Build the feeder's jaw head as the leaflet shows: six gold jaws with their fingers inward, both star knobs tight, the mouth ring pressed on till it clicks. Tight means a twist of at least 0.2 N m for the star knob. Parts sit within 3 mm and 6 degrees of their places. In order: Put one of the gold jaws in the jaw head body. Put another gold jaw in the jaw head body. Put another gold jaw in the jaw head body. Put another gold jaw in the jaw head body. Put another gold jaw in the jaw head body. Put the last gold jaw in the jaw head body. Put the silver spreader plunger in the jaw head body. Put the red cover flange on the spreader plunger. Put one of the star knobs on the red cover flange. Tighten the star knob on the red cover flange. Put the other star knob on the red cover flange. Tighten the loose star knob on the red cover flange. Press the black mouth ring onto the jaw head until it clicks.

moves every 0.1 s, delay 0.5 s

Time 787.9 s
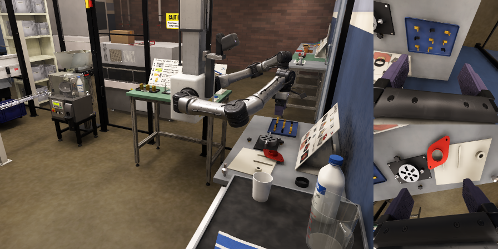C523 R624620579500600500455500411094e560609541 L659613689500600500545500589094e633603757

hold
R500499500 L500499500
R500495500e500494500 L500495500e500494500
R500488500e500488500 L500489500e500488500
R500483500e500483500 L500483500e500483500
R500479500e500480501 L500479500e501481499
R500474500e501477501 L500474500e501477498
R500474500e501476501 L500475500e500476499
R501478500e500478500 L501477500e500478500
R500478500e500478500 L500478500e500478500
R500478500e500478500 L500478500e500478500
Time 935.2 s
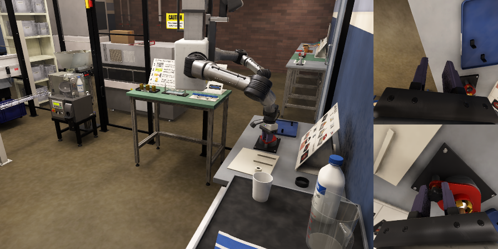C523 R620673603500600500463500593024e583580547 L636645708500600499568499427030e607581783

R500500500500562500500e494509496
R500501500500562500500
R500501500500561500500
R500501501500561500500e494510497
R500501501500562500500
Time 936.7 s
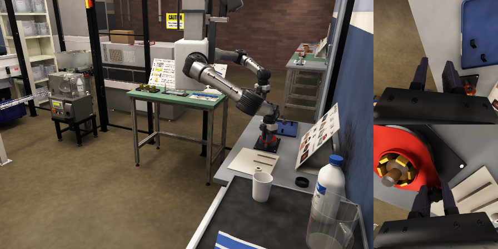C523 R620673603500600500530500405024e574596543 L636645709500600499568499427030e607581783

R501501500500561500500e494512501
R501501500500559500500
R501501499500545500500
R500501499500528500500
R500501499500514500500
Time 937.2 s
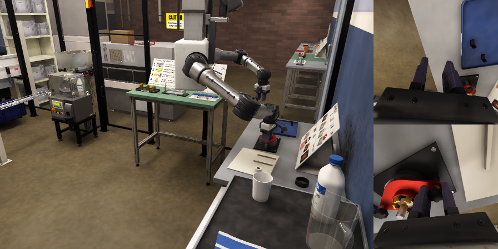C523 R620673603500600500427500432024e571602542 L636645708500600499568499427030e607581783

hold
hold
R500501500500500500510
hold
hold
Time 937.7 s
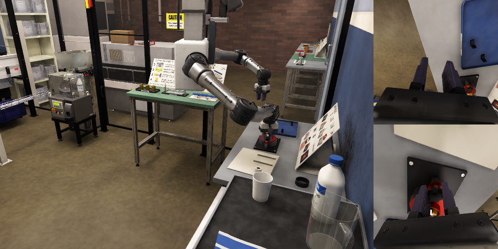C523 R620673603500600500400500504024e568607543 L636645709500600499568499427030e607581783

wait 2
R500500500
R500499500500498500500
R500499500500491500500
R500500500500481500500e504493500
R500500500500464500500
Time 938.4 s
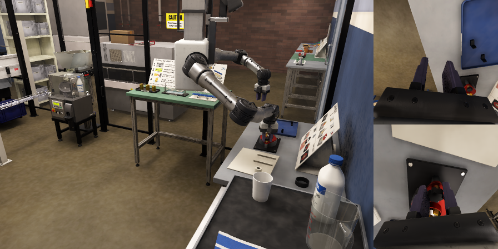C523 R620673603500600500400500507032e568608543 L636645708500600499568499427030e607581783

R501500500500448500500
R500500500500440500500e507487499
R500500500500439500500
R500500500500439500500
R500500500500438500500e507487500
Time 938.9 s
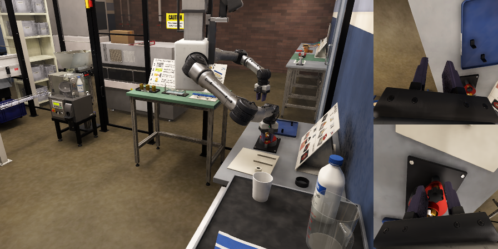C523 R620673603500600500400500493034e568607543 L636645709500600499568499427030e607581783

R500500500500439500500
R501499500500439500500
R500500500500438500500e507488501
R500500500500438500500
R500500500499439500500
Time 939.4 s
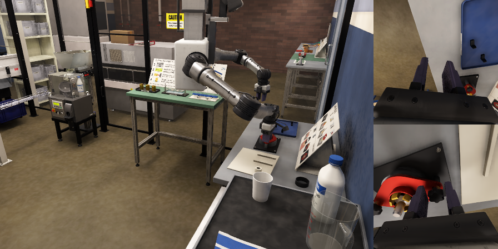C523 R620673603500600500455500411034e572601542 L636645708500600499568499427030e607581783

R500500500499439500500e507489503
R500500500500439500500
R500499500500438500500
R500500500500438500500e507488503
R500500500500439500500
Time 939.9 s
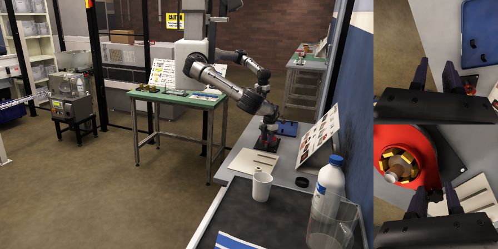C523 R620673603500600500561500421034e575594543 L636645708500600499568499427030e607581783

R501500500500439500500
R499500500500438500500e506488503
R500500500500438500500
R500500500500439500500
R500500500500439500500
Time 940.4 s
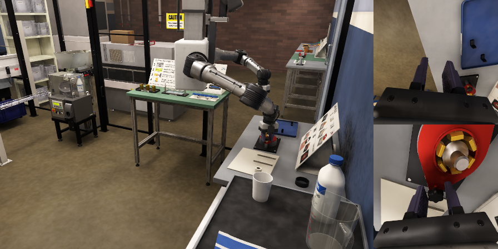C523 R620673603500600500598500521034e578589544 L636645708500600499568499427030e607581783

R500500500500441500500e506488504
R500499500500456500500
R500499500500472500500
R500500500500486500500
hold
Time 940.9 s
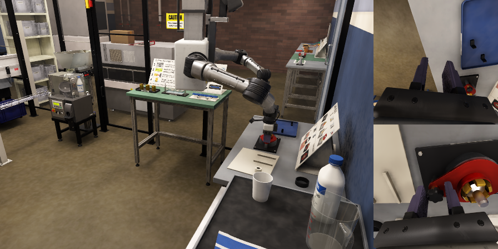C523 R620673603500600500523500597034e582583546 L636645708500600499568499427030e607581783

hold
R500500500
R500500500500500500466
hold
R500500500
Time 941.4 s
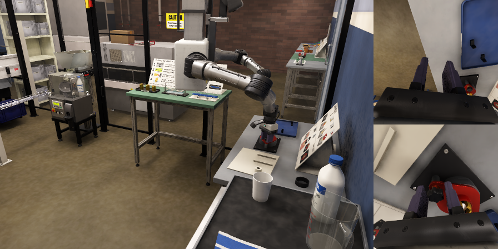C523 R620673603500600500455500590034e584580547 L636645708500600499568499427030e607581783

hold
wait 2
R500500500500502500500
R500500500500512500500
R500500500500525500500
R500500500500541500500
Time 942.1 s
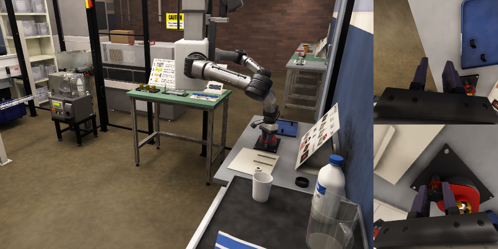C523 R620673603500600500455500589025e584580547 L636645709500600499568499427030e607581783

R500500500500554500500
R500500500500560500500e496509498
R500500500500561500500
R500500500500562500500
R500500500500562500500e495509497
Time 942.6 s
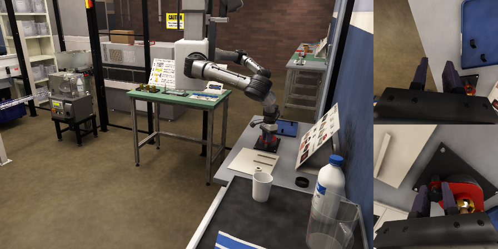C523 R620673603500600500472500596024e583581547 L636645708500600499568499427030e607581783

R500500500500562500500
R500500501500561500500
R500500501500561500500e495510498
R500500501500562500500
R500500501500562500500
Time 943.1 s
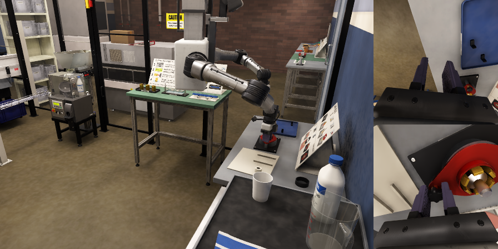C523 R620673603500600500569500572024e580586545 L636645708500600499568499427030e607581783

R500500501500561500500e494511498
R501500501500561500500
R501500500500562500500
R501500500500562500500e494510499
R501500500500561500500
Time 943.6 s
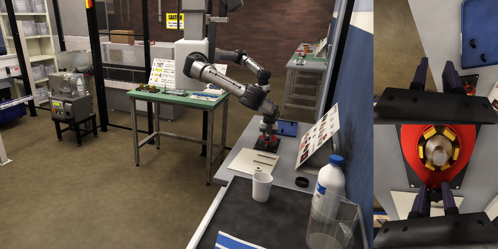C523 R620673603500600500595500468024e577591543 L636645708500600499568499427030e607581783

R501500500500561500500
R501500500500559500500e494511500
R501500500500549500500
R501500500500537500500
R501500500500531500500
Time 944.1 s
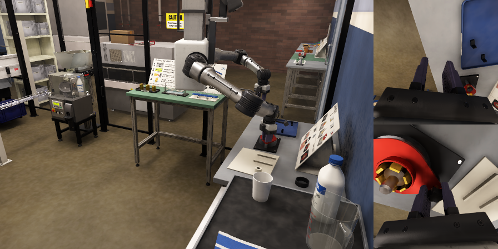C523 R620673603500600500512500401024e574597543 L636645709500600499568499427030e607581783

R501500500500528500500
R501500500500523500500
R500500500500517500500e499502500
R500500500500511500500
hold
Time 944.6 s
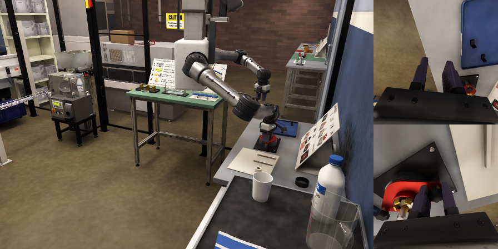C523 R620673603500600500428500430024e571603543 L636645709500600499568499427030e607581783

hold
R500500500500502500510
hold
hold
hold
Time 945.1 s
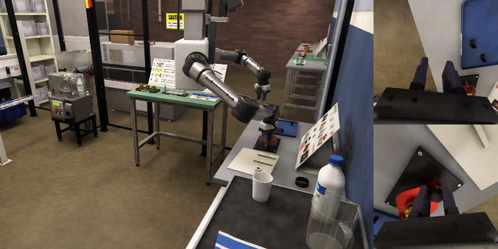C523 R620673603500600500409500458024e570605543 L636645708500600499568499427030e607581783

hold
hold
R501488495500498500540
R503477487500494500540
R508480466500484499535
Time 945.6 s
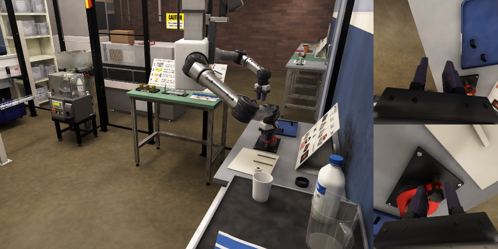C523 R620673603500600500409500460034e570605543 L636645708500600499568499427030e607581783

R511492448500475500500e485480479
R512501438500471500500e483482480
R514505437500470500500e483486483
R514507436500469500500e485491487
R513507437500469500500e488493490
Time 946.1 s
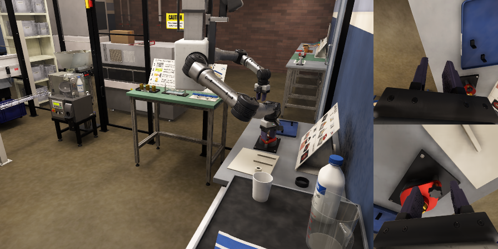C523 R621667599500600500411500454056e569602541 L636645709500600499568499427030e607581783

R513507436500469500500e492494493
R514507436500469499500
R514507437499469499500
R513507437499469500500
R513508438500469500500
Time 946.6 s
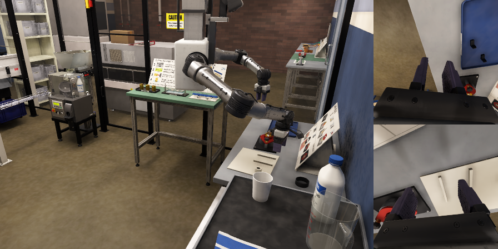C523 R627669567500600501447500415078e560594531 L636645709500600499568499427030e607581783

R513509441500470500500
R511513453499477499500
R507516470499485499500
R503512486499492500500
hold
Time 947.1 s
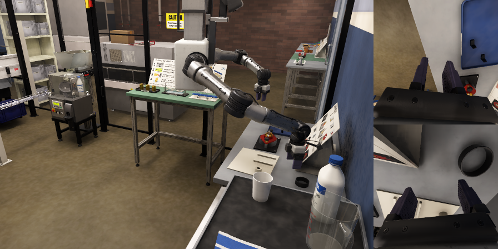C523 R634672533500600501500501400078e559593530 L636645709500600499568499427030e607581783

hold
hold
hold
hold
R501500501
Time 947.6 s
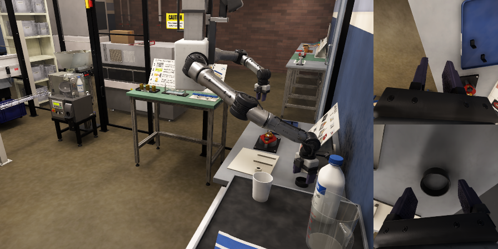C523 R638678515500600501530501405078e566599537 L636645709500600499568499427030e607581783

R501501501
hold
hold
hold
R500504500
R500509500
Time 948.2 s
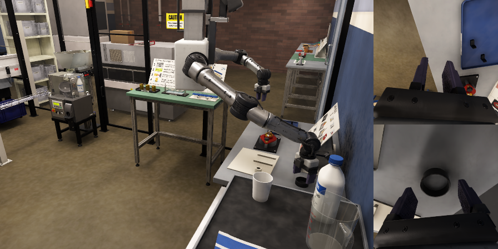C523 R638678515500600500530500405078e567599537 L636645708500600499568499427030e607581783

R500512501
R499513500
R500512500
R500511500
hold
R500502500
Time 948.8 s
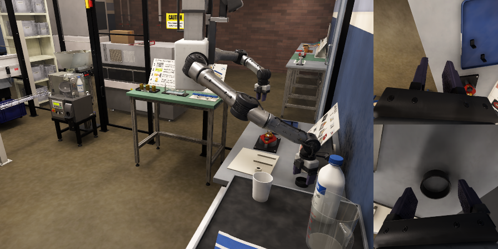C523 R638680515500600500530500405078e567600539 L636645708500600499568499427030e607581783

hold
hold
hold
hold
hold
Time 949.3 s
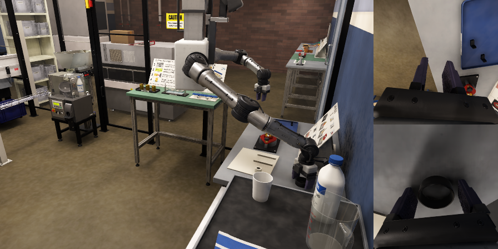C523 R638686515500600500530500405078e569604542 L636645709500600499568499427030e607581783

R500499499
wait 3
R500500500500500500460
R500500500500500500460
R500500500500500500460
R500500500500500500460
R500500500500500500460
R500500500500500500460
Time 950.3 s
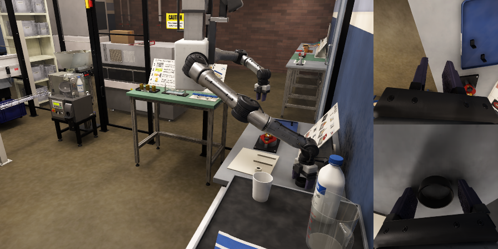C523 R638685515500600500530500405078e569604542 L636645709500600499568499427030e607581783

R500500500500500500490
R500500500500500500490
R500500500500500500490
hold
hold
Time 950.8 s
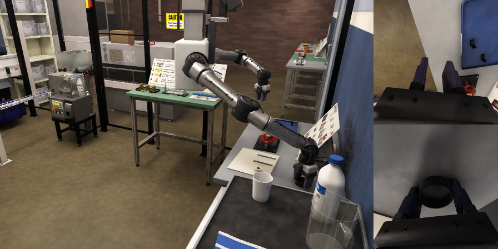C523 R638685515500600500530500405058e569604542 L636645709500600499568499427030e607581783

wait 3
R500488500e496489491
R500473501e490479482
R499457503
R498450510
R497454527
R496466544
R494478555
R494486560e497491496
R493489560e501492499
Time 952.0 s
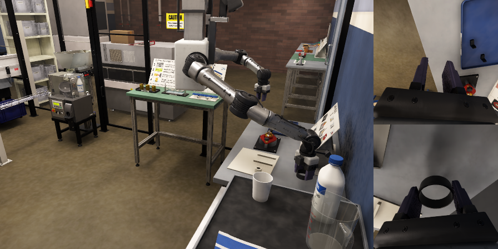C523 R638673516500600500530500405058e566596536 L636645708500600499568499427030e607581783

R494489561e505495502
R494489561e509498505
R494490562e513500508
R494490561e515500510
R493489561e517502512
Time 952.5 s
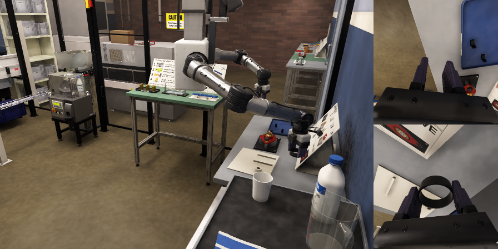C523 R635658541500600499530499405058e558587528 L636645709500600499568499427030e607581783

R493489560e521500515
R494490559
R494489560
R493490560
R493497558
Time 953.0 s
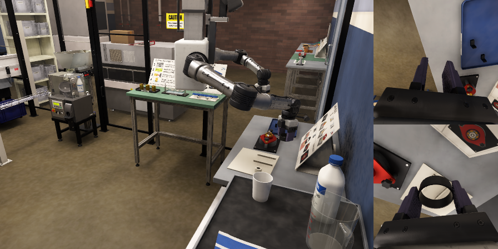C523 R632652573500600500530500405058e563586531 L636645708500600499568499427030e607581783

R494508555
R496528539e517517525
R498545521e507522518
R499546506e500523511
R499535501e498517506
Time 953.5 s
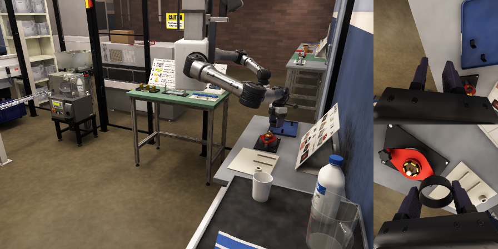C523 R629647604500600500530500405058e576587541 L636645709500600499568499427030e607581783

R500521499
R500509499
hold
hold
hold
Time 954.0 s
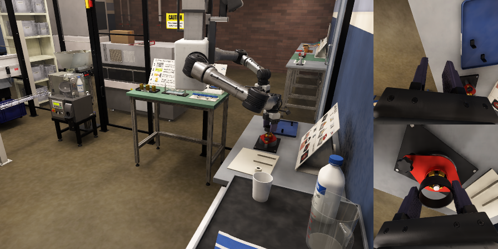C523 R627664619500600500530500405058e583596553 L636645709500600499568499427030e607581783

R501501500
R501503500
R500505500
R499505500500499500500
R500505500
R500506500
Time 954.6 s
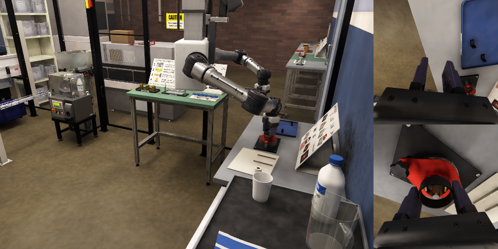C523 R627668618500600500530500405058e583599554 L636645708500600499568499427030e607581783

R500506500
R500506500
R500506500
R500505500
R500505501
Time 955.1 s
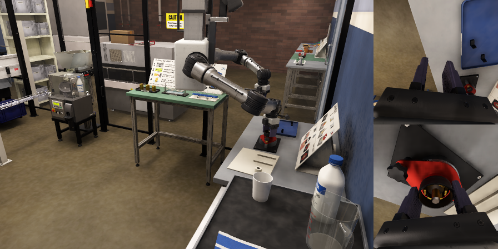C523 R627670618500600500531500405058e583600554 L636645708500600499568499427030e607581783

R500505501
R500506500
R500509500
R500510500
hold
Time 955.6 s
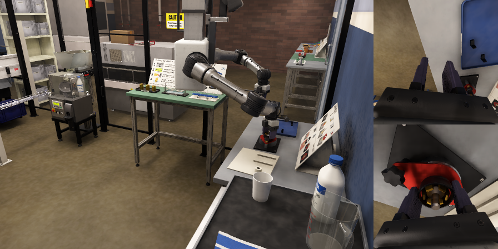C523 R627673618500600500531500405058e582602555 L636645709500600499568499427030e607581783

hold
R500508500500501500500
hold
R500506500
R500503500
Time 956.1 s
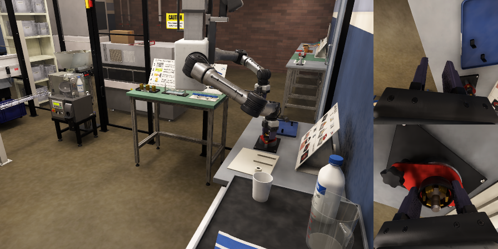C523 R627674618500600500532500405058e582602555 L636645708500600499568499427030e607581783

R500500500
R500498500
hold
R500497500
hold
hold
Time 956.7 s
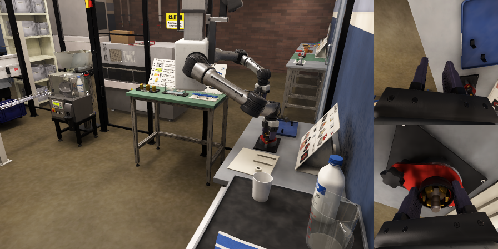C523 R627674618500600500531500405058e582602555 L636645708500600499568499427030e607581783

R500500500
hold
hold
hold
R500500500500500500516
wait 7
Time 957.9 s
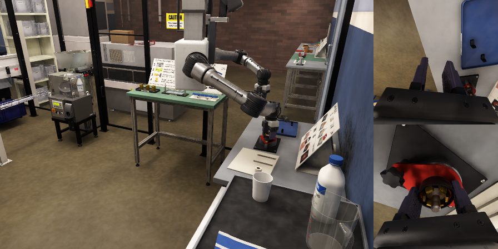C523 R627674618500600500531500405058e582602555 L636645708500600499568499427030e607581783

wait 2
R500488500
R500475498
R500463493
R497458486
R495457475
R493462466e483474471
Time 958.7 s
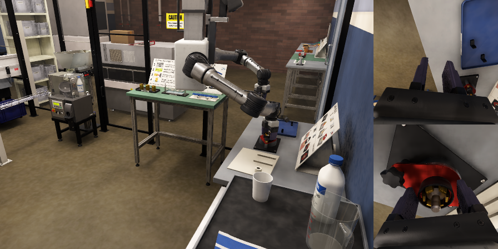C523 R627674618500600500531500405074e582602555 L636645709500600499568499427030e607581783

R492467461
R492471461
R494477468
R496483477
R498491487
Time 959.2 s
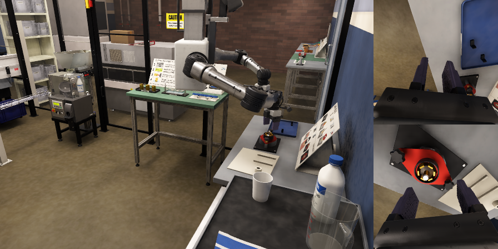C523 R626654611500600501531500405074e580593547 L636645709500600499568499427030e607581783

hold
hold
hold
hold
hold
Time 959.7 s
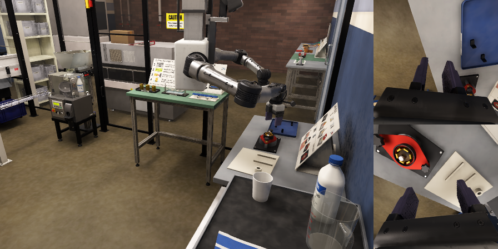C523 R622641594500600501531500405074e569584534 L636645708500600499568499427030e607581783

hold
hold
hold
hold
hold
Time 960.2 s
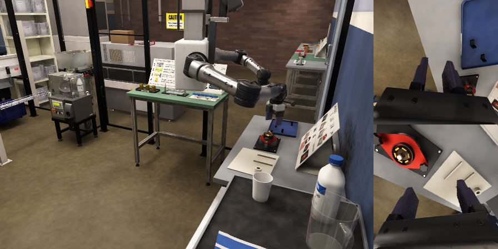C523 R622641594500600500531500405074e568583534 L636645708500600499568499427030e607581783

hold
hold
hold
hold
hold
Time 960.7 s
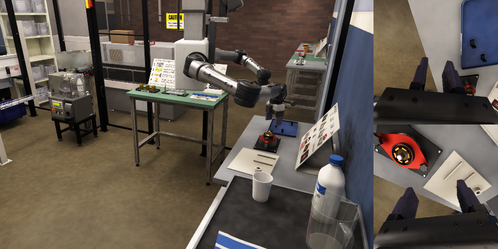C523 R622641594500600500531500405074e568583534 L636645708500600499568499427030e607581783

done
